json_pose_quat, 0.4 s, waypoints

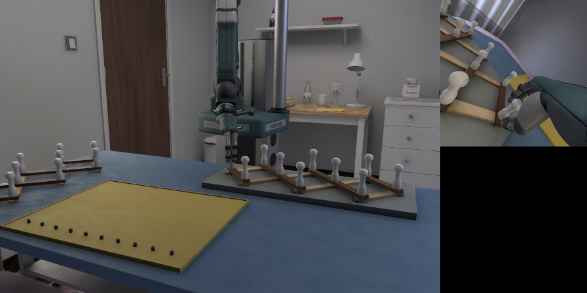R 429 251 849, 17 11 -98, 83 52 20, 33, tips 15 22 124, 24 70 125, 7 70 125. Base. Camera 1348 835 1127, -81 -55 -22, -56 83 -1
{"arm": {"position": [0.429, 0.251, 0.849], "rotation": [0.049, 0.480, 0.872, 0.087], "gripper": 0.033, "thumb": [0.015, 0.022, 0.124], "index": [0.024, 0.070, 0.125], "middle": [0.007, 0.070, 0.125]}, "base": [0.000, 0.000, 0.000]}

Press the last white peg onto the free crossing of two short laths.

{"arm": {"position": [0.429, 0.251, 0.861], "thumb": [0.016, 0.023, 0.124], "index": [0.024, 0.071, 0.125], "middle": [0.007, 0.072, 0.125]}}
